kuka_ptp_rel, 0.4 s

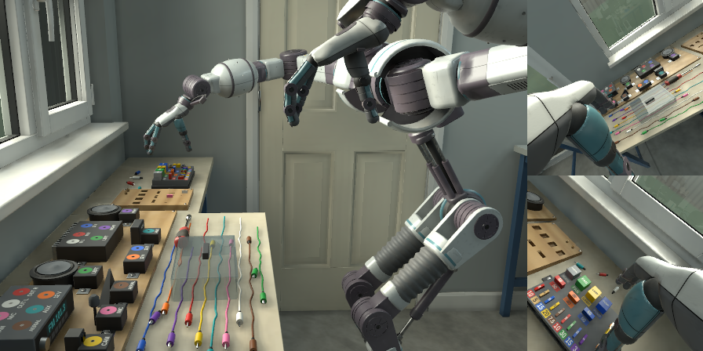R joints 132 69 -110 101 80 -44 20, 774 -398 114, 0 1 -100, 96 29 0, 119, tips 22 -14 152, 30 130 154, 6 130 155. L joints 102 131 -53 128 112 -63 3, 362 581 370, 0 0 -100, -100 0 0, 119, tips 22 14 152, 30 -130 154, 6 -130 154. Torso joints 388. Base. Camera 544 1470 487, -6 -97 -25, -100 6 0

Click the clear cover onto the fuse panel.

R: PTP_REL {A1 -0.06, A2 0.04, A3 -0.01, A4 -0.12, A5 0.17, A6 0.11, A7 -0.21}
L: PTP_REL {A1 -0.08, A2 -0.01, A3 0.20, A4 0.13, A5 -0.05, A6 -0.03, A7 0.21}
SET_base({forward 0.0, left 0.1, turn_left 10.52})
